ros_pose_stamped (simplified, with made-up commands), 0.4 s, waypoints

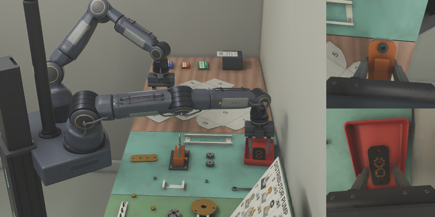R 671 -440 890, 4 -4 -100, 78 -62 6, 54. L 462 -36 998, 0 0 -100, -82 57 0, 48. Base. Camera -436 -1711 1911, 42 79 -45, 87 -49 -3
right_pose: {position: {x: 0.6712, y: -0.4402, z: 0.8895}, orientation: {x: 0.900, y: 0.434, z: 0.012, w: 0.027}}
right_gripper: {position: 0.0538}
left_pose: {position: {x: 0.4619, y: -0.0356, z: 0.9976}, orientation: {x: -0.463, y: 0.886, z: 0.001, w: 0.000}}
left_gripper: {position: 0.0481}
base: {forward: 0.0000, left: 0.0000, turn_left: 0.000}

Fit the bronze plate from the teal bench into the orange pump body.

right_pose: {position: {x: 0.6503, y: -0.4267, z: 0.9334}, orientation: {x: 0.905, y: 0.424, z: 0.011, w: 0.026}}
right_gripper: {position: 0.0638}
left_pose: {position: {x: 0.4617, y: -0.0355, z: 0.9993}, orientation: {x: -0.463, y: 0.886, z: 0.000, w: 0.000}}
left_gripper: {position: 0.0380}
base: {forward: 0.0000, left: 0.0001, turn_left: 0.000}
